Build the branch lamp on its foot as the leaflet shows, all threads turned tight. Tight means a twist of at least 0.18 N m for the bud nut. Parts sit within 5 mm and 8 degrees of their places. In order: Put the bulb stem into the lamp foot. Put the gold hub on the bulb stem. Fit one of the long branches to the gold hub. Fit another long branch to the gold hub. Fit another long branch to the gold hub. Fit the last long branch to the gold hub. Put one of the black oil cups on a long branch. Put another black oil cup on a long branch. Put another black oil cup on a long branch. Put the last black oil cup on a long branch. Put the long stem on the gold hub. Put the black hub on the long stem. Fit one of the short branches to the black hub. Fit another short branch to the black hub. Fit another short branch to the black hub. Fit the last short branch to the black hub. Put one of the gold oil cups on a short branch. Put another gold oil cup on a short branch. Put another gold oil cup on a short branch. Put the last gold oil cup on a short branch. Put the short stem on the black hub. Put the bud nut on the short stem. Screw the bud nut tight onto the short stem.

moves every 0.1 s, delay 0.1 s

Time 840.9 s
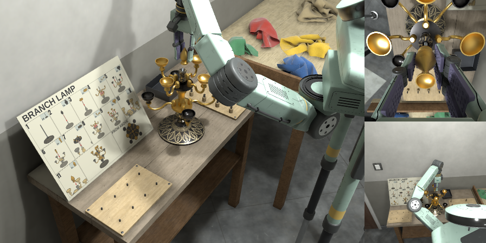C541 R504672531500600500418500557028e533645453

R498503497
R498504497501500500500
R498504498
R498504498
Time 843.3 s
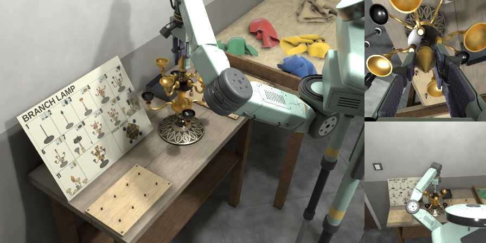C541 R502677529500600501455499589028e528654451

R500500501500555501500e495508502
R500500501500556501500e500500500
R500500501500555500500e500499501
R500500501500555500500e501498500
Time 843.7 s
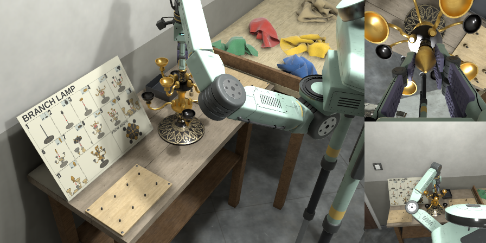C541 R502677529500600501532499595028e527655451

R500500502500556501500e501497500
R500500502500556501500e499500501
R501500502500556501500e499501502
R501500502499556501500e499502502
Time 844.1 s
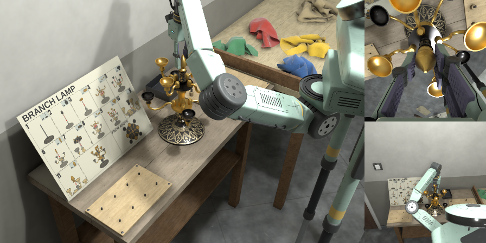C541 R502677529500600501586500552028e527655451

R501500502499555501500e501497501
R501500502500555500500e501498500
R502500502500556500500e501498500
R502500502500555500500e499502501
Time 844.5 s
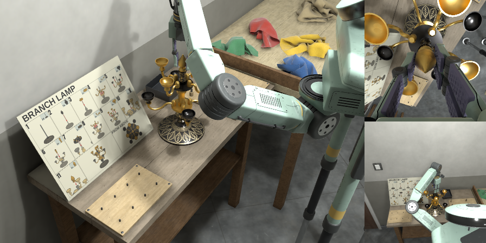C541 R502677529500600500593500464028e527655452

R502500502500556500500e499501500
R502500502500555500500e501499499
R502500502500555500500e500500500
R502500501500556500500e502498499
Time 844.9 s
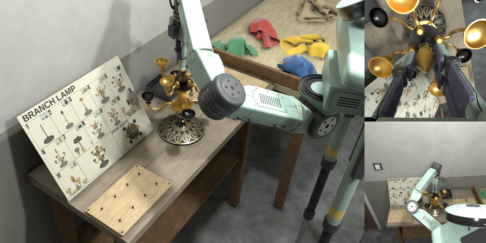C541 R502677529499600500549500413028e527655452

R502500501500555500500e501499499
R502500501500555500500e501499499
R502500501500555500500
R502500501499550500500e499501500
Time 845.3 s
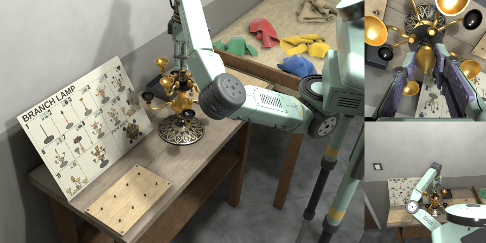C541 R502677529499600500471500404028e527655452

R502500500499540500500e501497500
R502500500499524500500
R502500500499509500500
hold
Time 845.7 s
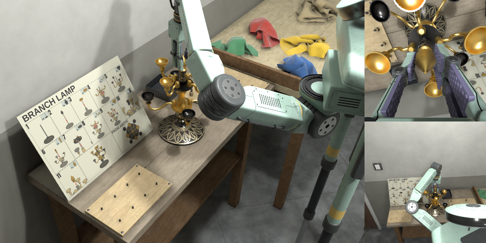C541 R502677530499600501424500435028e526656452

hold
R500499500500500500500
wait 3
R501500500500500500510
R501500500500500500508
